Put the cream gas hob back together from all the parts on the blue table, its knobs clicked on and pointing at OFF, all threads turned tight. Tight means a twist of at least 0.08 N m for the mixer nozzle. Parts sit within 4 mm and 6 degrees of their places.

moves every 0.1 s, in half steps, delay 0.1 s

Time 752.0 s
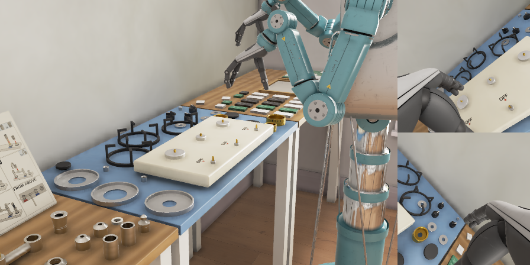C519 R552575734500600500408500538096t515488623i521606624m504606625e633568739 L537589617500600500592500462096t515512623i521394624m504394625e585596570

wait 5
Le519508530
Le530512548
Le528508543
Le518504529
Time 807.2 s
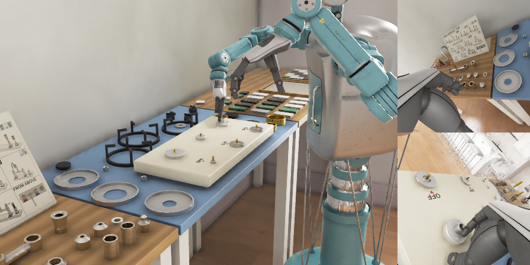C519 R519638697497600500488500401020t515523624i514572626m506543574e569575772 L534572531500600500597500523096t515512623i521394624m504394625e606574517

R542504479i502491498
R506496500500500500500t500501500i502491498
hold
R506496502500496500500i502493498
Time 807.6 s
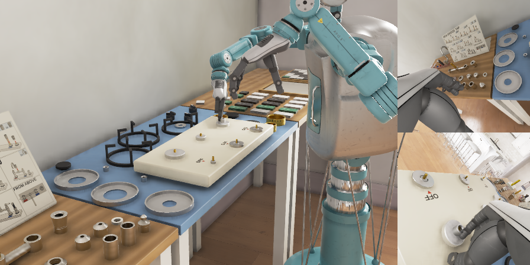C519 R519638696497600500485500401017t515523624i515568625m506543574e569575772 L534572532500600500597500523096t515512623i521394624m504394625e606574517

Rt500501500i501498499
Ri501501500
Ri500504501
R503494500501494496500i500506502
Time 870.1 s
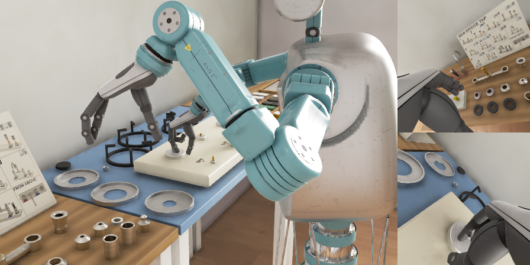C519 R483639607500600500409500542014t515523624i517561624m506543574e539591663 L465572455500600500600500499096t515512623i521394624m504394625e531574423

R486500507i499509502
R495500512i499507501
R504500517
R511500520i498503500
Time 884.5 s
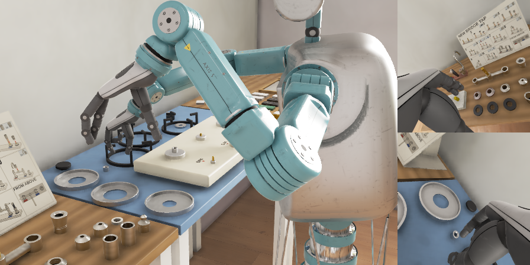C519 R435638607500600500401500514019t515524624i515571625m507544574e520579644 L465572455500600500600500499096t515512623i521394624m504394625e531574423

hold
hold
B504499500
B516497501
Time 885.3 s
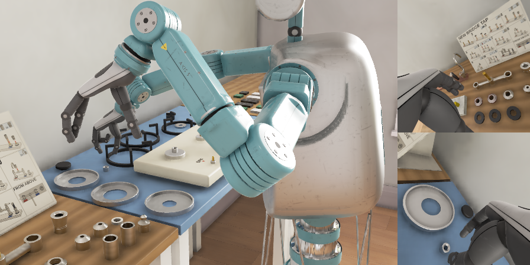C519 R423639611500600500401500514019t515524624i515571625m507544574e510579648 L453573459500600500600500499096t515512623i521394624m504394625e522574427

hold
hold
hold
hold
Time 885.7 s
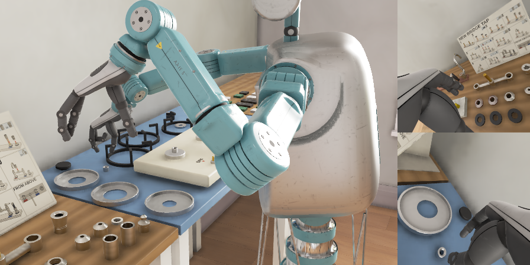C519 R422638612500600500401500514019t515524624i515571625m507544574e507579649 L453572459500600500600500499096t515512623i521394624m504394625e519574428

hold
hold
R501524498
R500546497
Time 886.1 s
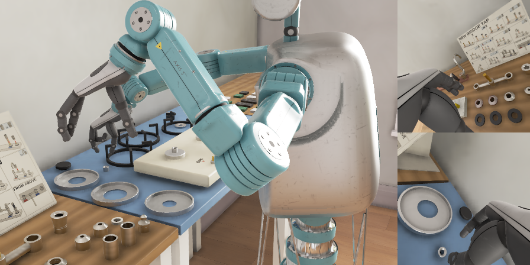C519 R422639612500600500401500514019t515524624i515571625m507544574e507579649 L453572459500600500600500499096t515512623i521394624m504394625e519574428

R500554497
R501544498
R502536501
R502530501
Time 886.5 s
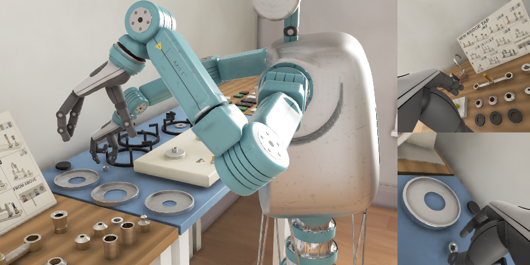C519 R422650611500600500401500514019t515524624i515571625m507544574e507585646 L453572460500600500600500499096t515512623i521394624m504394625e519574428

R500522500
R500516500
hold
hold
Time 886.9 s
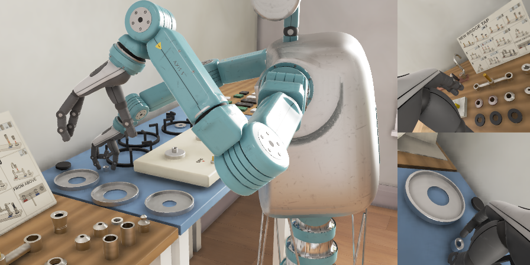C519 R422653611500600500401500514019t515524624i515571625m507544574e507587646 L453572460500600500600500499096t515512623i521394624m504394625e519574428

R498500499
hold
hold
Rt500505500i500496500
hold
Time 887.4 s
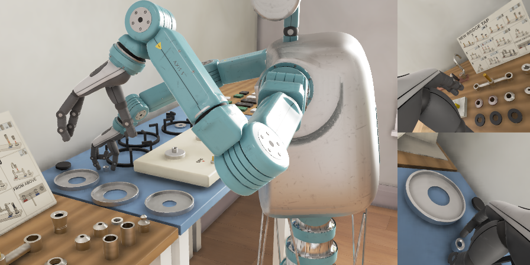C519 R422653611500600500401500514019t515524624i515571625m507544574e507587645 L453572460500600500600500499096t515512623i521394624m504394625e519574428

Rt500505500i500496500
Rt500505500i500496500
Rt500504500i500496500
Rt500504500i500496500
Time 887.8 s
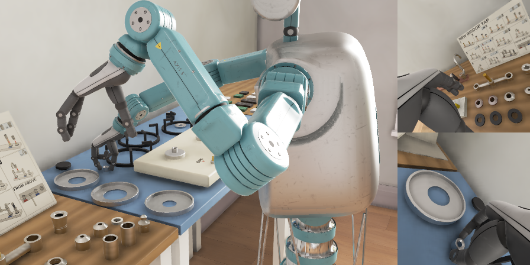C519 R422653611500600500401500514010t515530625i515566625m507544574e507587645 L453572460500600500600500499096t515512623i521394624m504394625e519574428

Rt500505500i500496500
Rt500501500i500499500
Rt501504499i501496499
Rt501506498i501493498m500500497
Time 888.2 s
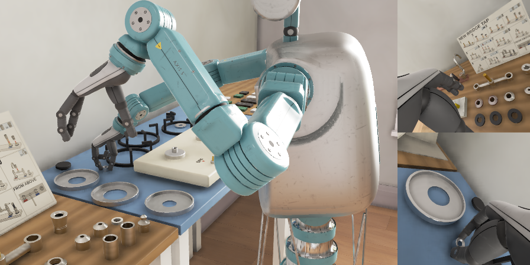C519 R422653611500600500401500514007t515532625i515564626m507544574e507587645 L453572460500600500600500499096t515512623i521394624m504394625e519574428

Ri501494498
Rt501507498i501493498m500500497
Rm500500497
Rm500500497
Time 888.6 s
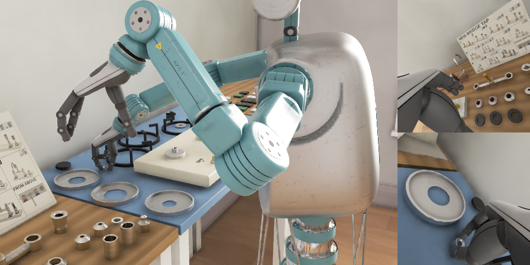C519 R422653611500600500401500514005t515533624i516563625m507544570e507587645 L453572460500600500600500499096t515512623i521394624m504394625e519574428

Rm500500497
hold
Rm500500497
hold
hold
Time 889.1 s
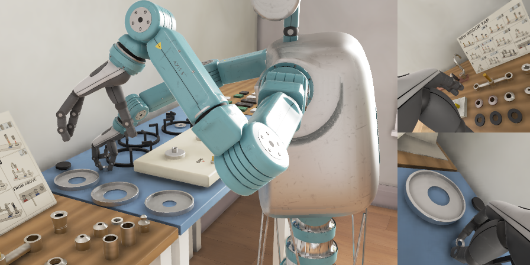C519 R422653611500600500401500514005t515533624i516563625m507544566e507587645 L453572460500600500600500499096t515512623i521394624m504394625e519574428

hold
R501500498
R500500497
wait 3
R500494500
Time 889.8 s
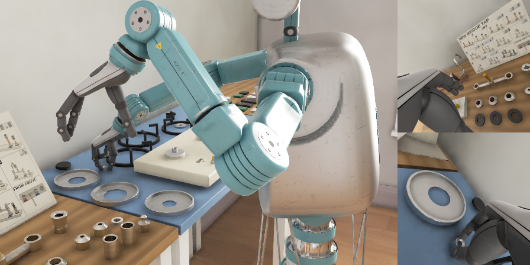C519 R422653611500600500401500514005t515533624i516563625m507544565e507587645 L453572460500600500600500499096t515512623i521394624m504394625e519574428

R502488501500498500500
R507482504500492500500
R515474508500484500500
R524460513500474500500e519472548
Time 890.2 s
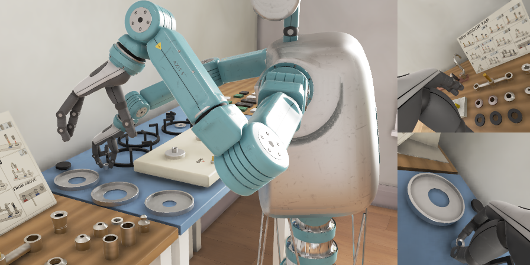C519 R424650612500600500400500508005t515533624i516563625m507544565e508585649 L453572459500600500600500499096t515512623i521394624m504394625e519574428

R532446518500462500500e525462562
R546434524500452500500e536458571
R553432528500442500500
R560446531498434499500
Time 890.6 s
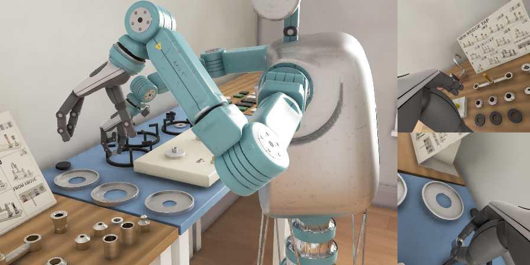C519 R432637616499600500403499475005t515533624i516563625m507544565e516577663 L453572460500600500600500499096t515512623i521394624m504394625e519574428

R566470534500428497500
R568486535498424499500
R569496536498422499500
R571500538500422500500
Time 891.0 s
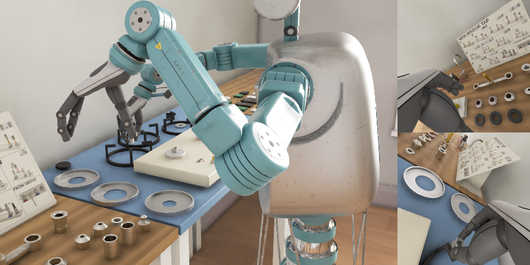C519 R444633622500600500425500434005t515533624i516563625m507544565e523577671 L453572460500600500600500499096t515512623i521394624m504394625e519574428

R569500536500420500500
R570500535500420497500
R570500535500422497500e509502508
R570502535500422497500e506498505
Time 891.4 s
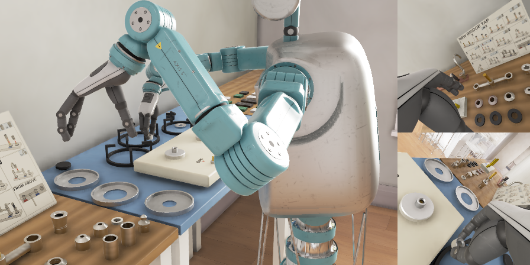C519 R459633630499600500472500404005t515533624i516563625m507544565e530580676 L453572460500600500600500499096t515512623i521394624m504394625e519574428

R571500538500422497500e503498503
R571500538500422497500e504502501
R572500536501422498500e503498503
R570502535501422498500e505496504
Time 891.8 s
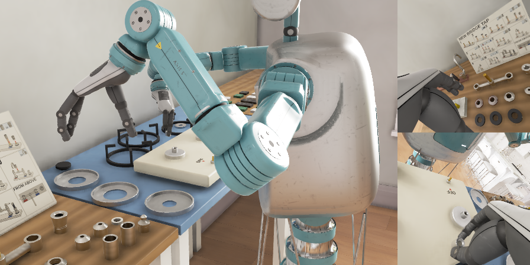C519 R474633638499600500526500404005t515533624i516563625m507544565e531580677 L453572460500600500600500499096t515512623i521394624m504394625e519574428

R569500536500422497500e506494505
R571500538500422497500e509494508
R569500536501424498500
R562500533501432498500
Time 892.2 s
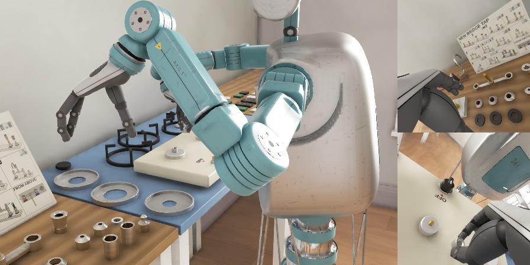C519 R490632646499600500578500437005t515533624i516563625m507544565e535578680 L453572460500600500600500499096t515512623i521394624m504394625e519574428

R553500528501440498500e515488510
R540500521501454498500e511478509
R529500515501468498500e508476507
R515500508501484498500e503486503
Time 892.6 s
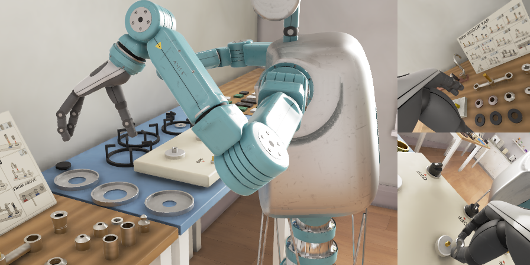C519 R498632650499600500594501465005t515533624i516563625m507544565e537576681 L453572460500600500600500499096t515512623i521394624m504394625e519574428

hold
hold
hold
R500512500498500499500
R502522501
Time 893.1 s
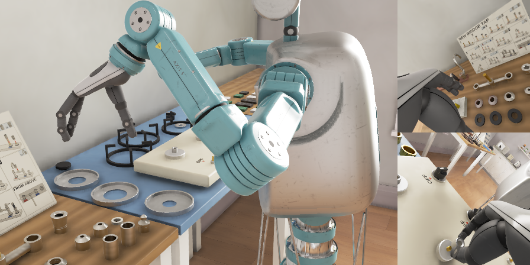C519 R499632651500600500595500470005t515533624i516563625m507544565e537574682 L453572460500600500600500499096t515512623i521394624m504394625e519574428

R500522503
R499516502
R500514500
R500512500
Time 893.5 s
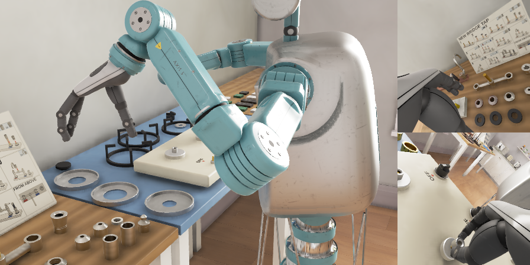C519 R500636651500600500595499470005t515533624i516563625m507544565e537576681 L453572460500600500600500499096t515512623i521394624m504394625e519574428

hold
R500502500
hold
hold
R500502500500512500500
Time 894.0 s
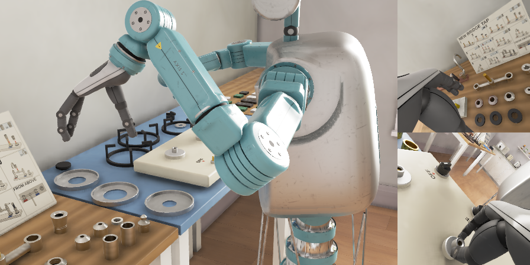C519 R499638651500600500595500470005t515533624i516562625m507544565e537577681 L453572459500600500600500499096t515512623i521394624m504394625e519574428

R500502500500530500500
R500502500500562500500
R500502500500592500500e551496526
R500502500500606500500t502507498i500495499m500500499
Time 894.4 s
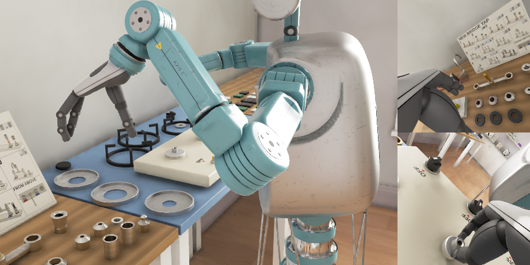C519 R499638651500600500581500442005t515533624i516562625m507544565e543577684 L453572459500600500600500499096t515512623i521394624m504394625e519574428

R500500500500610500500
R500500500500612500500
R503500500499614502500
R501500498499612502500
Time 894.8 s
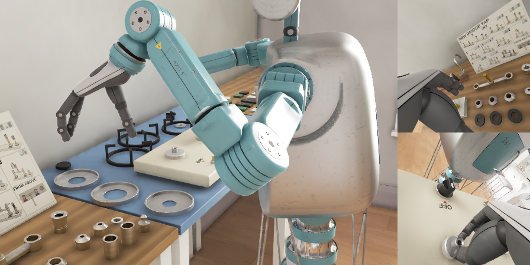C519 R499638651500600501526500403005t515533624i515562625m507544564e556576689 L453572460500600500600500499096t515512623i521394624m504394625e519574428

R500500500497602500500
R500500500497564500500
R501500498499524502500
hold
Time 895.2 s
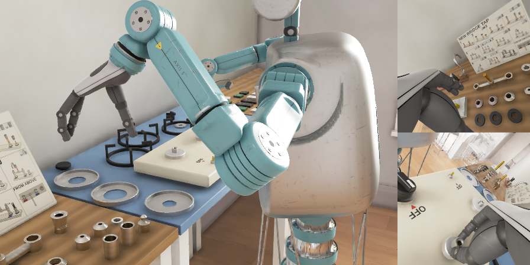C519 R500638651500600500459500409005t515533624i515562625m507544564e573573691 L453572460500600500600500499096t515512623i521394624m504394625e519574428

R498500499
hold
R502502501t501504499i500497499
R505506507t499500500i500501500
R508508512t500499500
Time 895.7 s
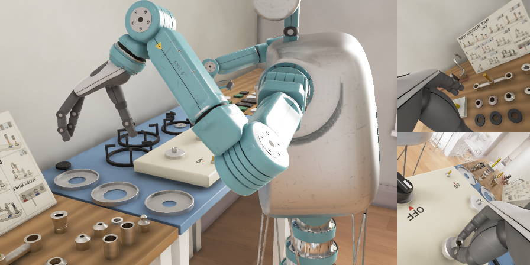C519 R500638651499600499458499409006t515533624i515563625m507544564e574573691 L453572460500600500600500499096t515512623i521394624m504394625e519574428

R510506516t500498500i500501500
R508502518t500497500i500500499
R507502519t500496500
R503502521t500492500i501499499m500499504
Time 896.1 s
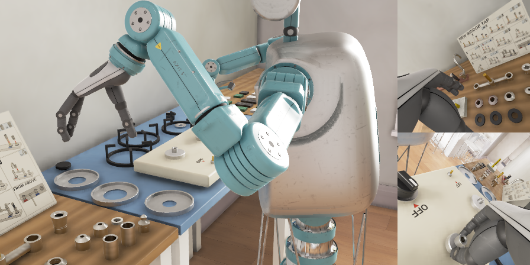C519 R501638653499600499458499409012t515531624i514571626m507544564e575573691 L453572459500600500600500499096t515512623i521394624m504394625e519574428

R495502524m500500506
R490502526m499500506
R493504526i501490498m499500506
R501502520i502488498
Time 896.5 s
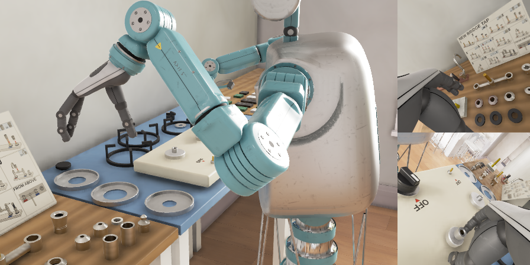C519 R500639657499600499458499409022t515524624i514578626m506544570e575573691 L453572459500600500600500499096t515512623i521394624m504394625e519574428

R509500511501500498500i502488498
R516500500
R519500490i501495500m500500501
R520502483
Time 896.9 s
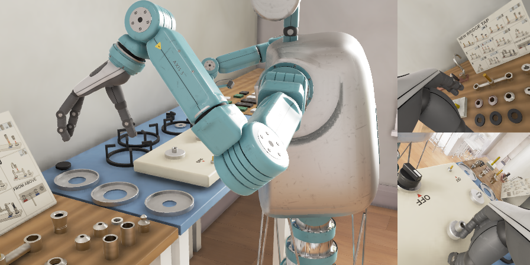C519 R501639660499600500457499410017t515523624i515567624m506543573e576573691 L453572460500600500600500499096t515512623i521394624m504394625e519574428

R521502476i501503502
R517504475i500508502
R508504478i499512503
R499502486i499513502
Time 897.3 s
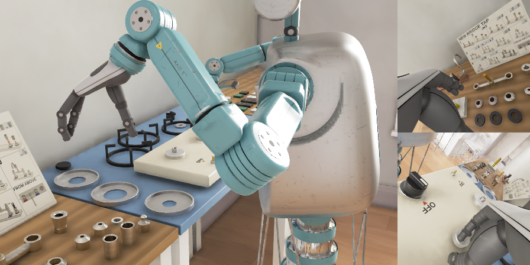C519 R505639656500600500458499409014t515523624i517560624m506543574e579572691 L453572460500600500600500499096t515512623i521394624m504394625e519574428

R491500492i499510501
R487500499i499507501
R482500508
R481500515i498502500
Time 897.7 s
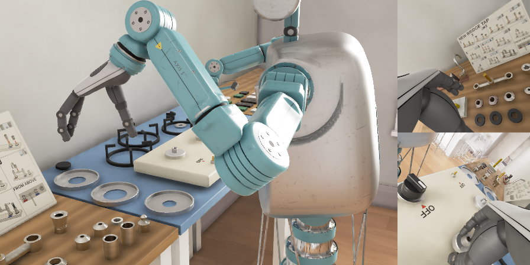C519 R503639654500600500458500409021t515523624i516575626m506543574e577573691 L453572459500600500600500499096t515512623i521394624m504394625e519574428

R482500521i498498499
R485500524i498494499
R492500522i500491499e492494501
R501500517i501489499
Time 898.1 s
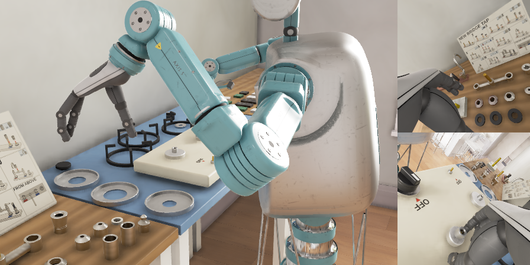C519 R500639657500600500458499409024t515523624i514580626m506543574e575573691 L453572459500600500600500499096t515512623i521394624m504394625e519574428

R508500509i501490499
R516502500i501491499
R521502492
R524502484i502493499
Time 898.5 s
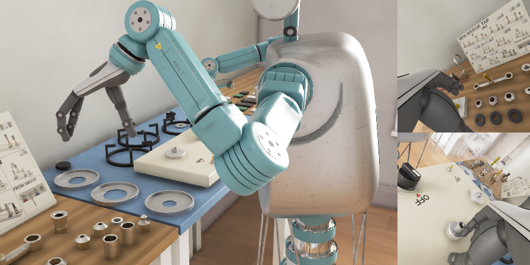C519 R500638659499600500457499410020t515523624i514573625m506543574e576572692 L453572460500600500600500499096t515512623i521394624m504394625e519574428

R527502476i501496500
R528502468i501501501
R515504473i500508502
R502504483i499510502
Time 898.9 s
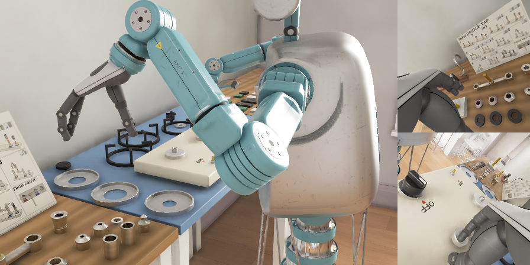C519 R505638656499600500457500410014t515523624i516560623m506543574e579571691 L453572460500600500600500499096t515512623i521394624m504394625e519574428

R492502493i499511502
R487502499i499509501
R481500507i499508501
R478500516
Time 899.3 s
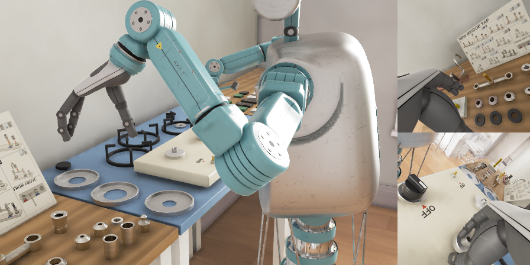C519 R504639654500600499458500409019t515523624i517571626m506543574e577572691 L453572459500600500600500499096t515512623i521394624m504394625e519574428

R477500523i498502500
R485500524i498496499
R493500523i498492499
R501502517i500490499
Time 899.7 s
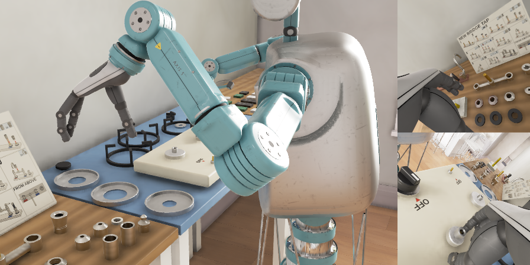C519 R500639657500600499458499409024t515523624i514581626m506543574e575572691 L453572459500600500600500499096t515512623i521394624m504394625e519574428

R508502509i501491499
R513500501i501491499
R519500493i501491499
R524502484i502491499
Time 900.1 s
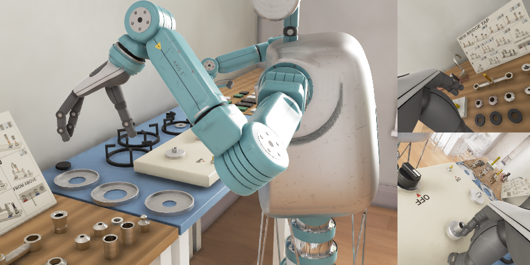C519 R500639659499600500457500410021t515523624i514575625m506543574e576572692 L453572460500600500600500499096t515512623i521394624m504394625e519574428

R528502477
R530502468
R532502464i502495500
R530502463i502497500
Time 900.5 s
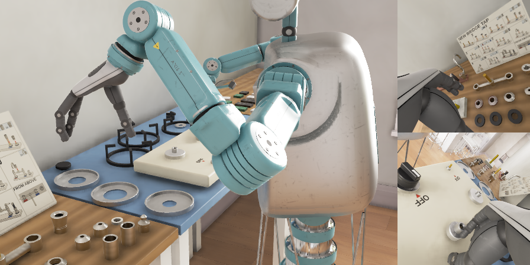C519 R500638658497600501454500411018t515523624i514570625m506543574e578572692 L452572460500600500600500499096t515512623i521394624m504394625e519574428

R528504468
R507496498500500500500
hold
Ri503490499
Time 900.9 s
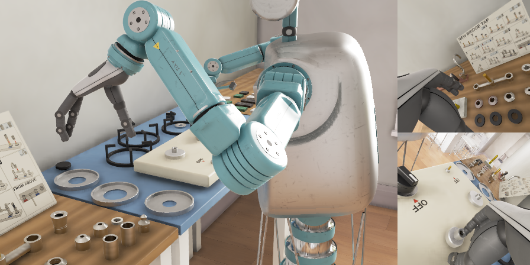C519 R501638656497600501454499411021t515523624i514576626m506543574e578572691 L452572460500600500600500499096t515512623i521394624m504394625e519574428

Ri503488498
Ri503487498
Ri503486498
Ri503486498
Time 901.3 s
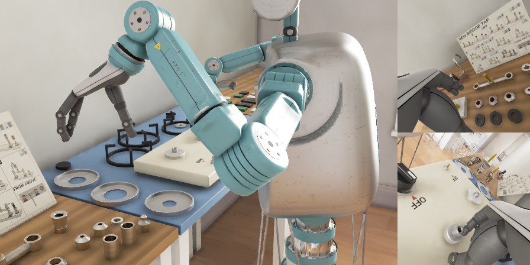C519 R500638657495600502453499412021t515523624i515576626m506543574e579572691 L453572459500600500600500499096t515512623i521394624m504394625e519574428

R508496499498492496500i503485497
R508488499497486492500i503484497
R508482499496486489500
R510480498i502488497
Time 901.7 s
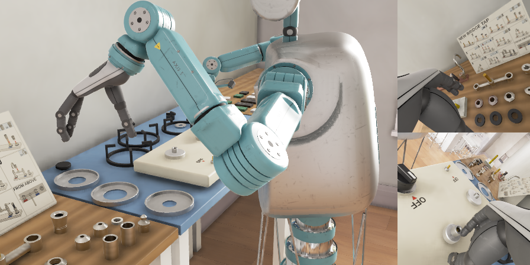C519 R500636658498600501457500410018t515523624i515569625m506543574e576572692 L453572460500600500600500499096t515512623i521394624m504394625e519574428

R511486481
R502496462i499503501
R494514461i498509503
R497530479i498509502
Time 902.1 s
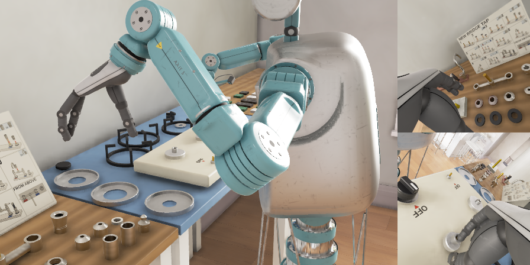C519 R501635653501600500459500409014t515523624i517562624m506543574e575572692 L453572460500600500600500499096t515512623i521394624m504394625e519574428

R500528494i499506501
hold
R500502500
hold
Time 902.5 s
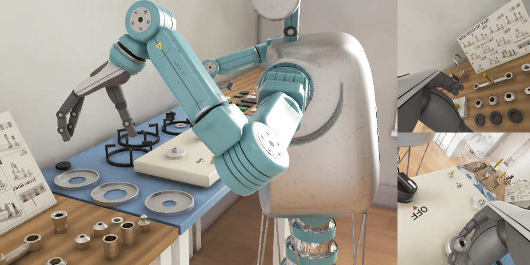C519 R501639651501600500459500409018t515523624i515570625m506543574e574573691 L453572460500600500600500499096t515512623i521394624m504394625e519574428

hold
hold
hold
R499500502
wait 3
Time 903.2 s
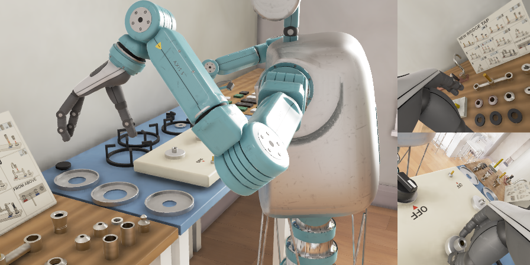C519 R500639651501600500459500409018t515523624i515570625m506543574e574573691 L453572460500600500600500499096t515512623i521394624m504394625e519574428

R500500506
R502500513
R505500518
R506500521
R499500523
